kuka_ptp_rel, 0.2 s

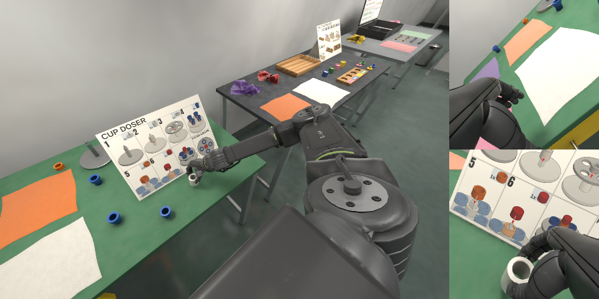R joints 62 59 -101 103 -156 28 -90, 499 -205 912, 0 34 -94, 100 1 0, 30, tips 13 17 104, 20 59 105, 4 60 105, -8 35 48, -18 35 43. L joints 43 98 -86 118 28 -22 65, 369 432 960, 0 0 -100, -100 0 0, 81, tips 13 10 103, 18 -89 104, 3 -90 105, -11 -90 102, -24 -88 86. Torso joints 860. Base. Head -40 48. Camera 113 -50 1528, 51 -43 -74, -64 -77 0

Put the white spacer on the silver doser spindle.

R: PTP_REL {A1 2.47, A2 1.75, A3 1.19, A4 4.57, A5 2.41, A6 5.14, A7 0.57}
R: GRIP(15.6)
R: SET_ring({ring_x -1.0, ring_y 0.9, ring_z -0.7})
